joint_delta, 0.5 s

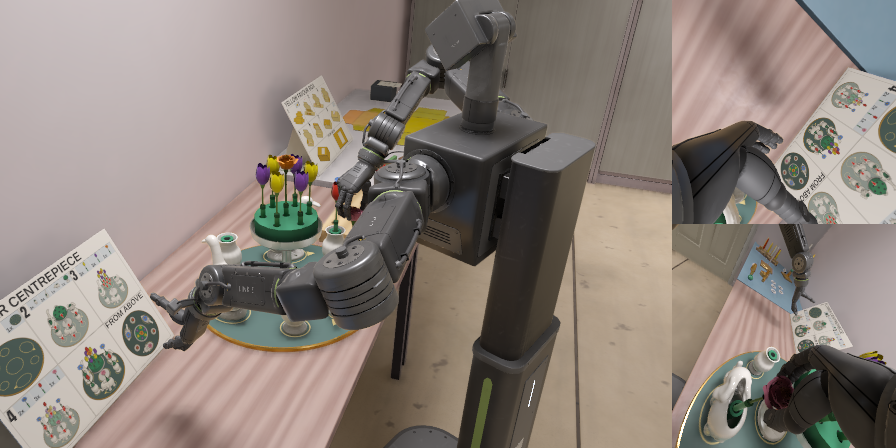R joints 111 29 -112 136 72 -36 34, 316 36 224, 4 -1 -100, 13 99 0, 35, tips 13 14 104, 20 62 105, 5 63 105, -9 35 49, -18 35 44. L joints 83 119 -109 121 60 -29 -152, 359 543 165, 96 17 -22, 21 3 98, 81, tips 13 12 103, 17 -91 104, 4 -92 105, -11 -92 102, -23 -90 84. Torso joints 755. Base. Camera -456 1015 864, 57 -67 -48, -75 -66 3

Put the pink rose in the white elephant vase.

R484498494499473499510485t501508499i499497500m500497499r500500500l500500500 Lt500500500i500500500m500501500r500500500l500500500 B500500500
